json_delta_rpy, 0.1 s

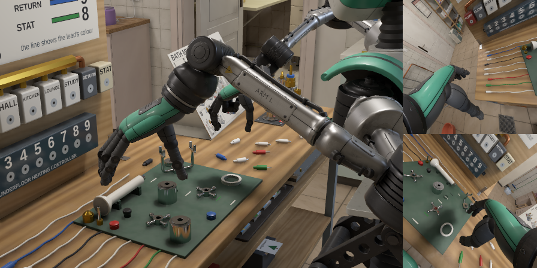R 415 -39 161, 0 -1 -100, 96 27 0, 63, tips 15 8 125, 24 86 125, 6 85 125, -10 41 66, -21 40 59. L 312 494 274, 1 0 -100, -88 -47 -1, 96, tips 15 12 123, 21 -106 124, 4 -106 125, -13 -107 122, -28 -104 102. Base. Camera -152 1139 648, 46 -81 -36, -87 -49 0

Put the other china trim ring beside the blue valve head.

{"right": {"position": {"x": -1.3, "y": 3.5, "z": -13.5}}}
